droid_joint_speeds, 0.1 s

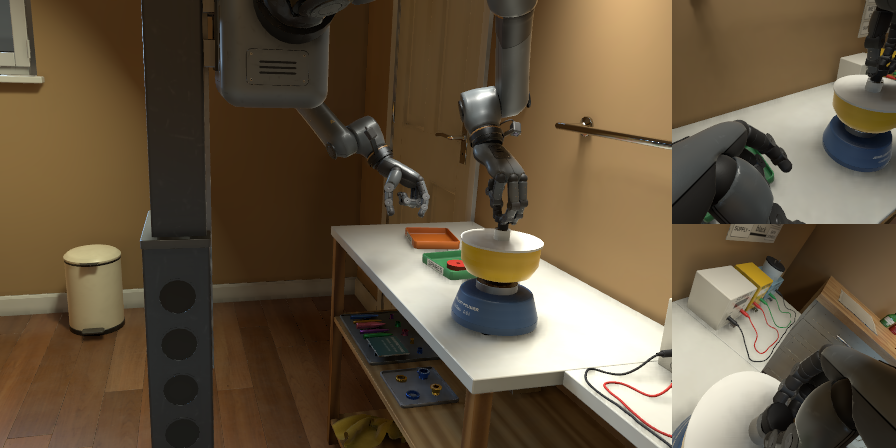R joints 106 17 -128 78 -73 76 -25, 495 -64 980, 0 1 -100, 7 -100 -1, 24, tips 17 26 123, 25 67 124, 6 65 124, -14 43 56. L joints 4 84 -58 124 16 -9 85, 391 195 927, -15 -52 -84, -98 17 7, 33, tips 17 -12 124, 27 -81 125, 6 -44 75, -13 -40 67. Torso joints 802. Base. Camera -82 -1092 1248, 22 94 -25, 97 -22 3

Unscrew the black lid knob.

[-0.05, 0.00, 0.01, -0.09, 0.09, 0.07, 0.07, 0.88, -0.009, -0.091, 0.020, 0.000, 0.051, 0.011, 0.000, 0.041, 0.010, 0.000, 0.000, 0.000, 0.02, 0.00, -0.01, 0.00, 0.01, -0.01, 0.00, 0.65, 0.000, 0.000, 0.000, 0.000, 0.000, 0.000, 0.000, 0.000, 0.000, 0.000, 0.000, 0.000, 0.000, 0.000, 0.000, 0.00]
